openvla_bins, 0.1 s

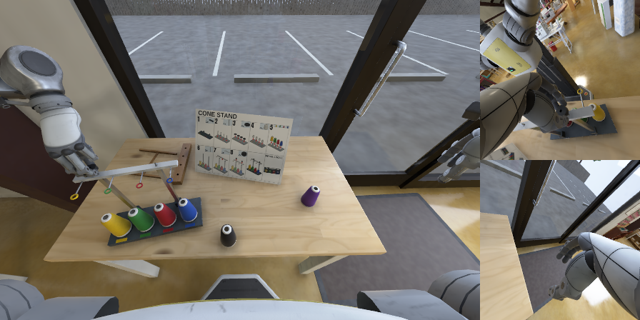R 493 19 381, 0 67 74, 76 -49 44, 60, tips 12 12 134, 26 89 136, 7 89 135, -11 43 71. L -407 19 431, 0 67 74, -51 -64 58, 19, tips 15 -32 134, 26 -66 136, 7 -68 135, -11 -46 60. Base. Camera 637, 0 -67 -74

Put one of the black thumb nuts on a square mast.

128 128 128 128 128 128 149 128 128 128 128 128 128 128 128 128 128 128 128 128 129 129 128 128 128 11 128 128 128 128 128 128 128 128 128 128 128 128 128 128 128
